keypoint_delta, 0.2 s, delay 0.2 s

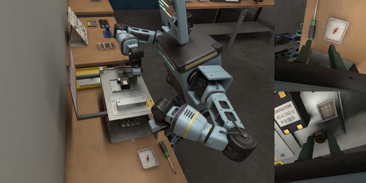R 29 732 930, 1 100 0, -15 0 99, 32. L 166 760 537, 13 99 4, -94 14 -32, 42. Base. Camera 1715, 4 66 75, 100 -6 0

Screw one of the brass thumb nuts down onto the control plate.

R500501500538499529460499472 L500500500500500500500500500 B500500500
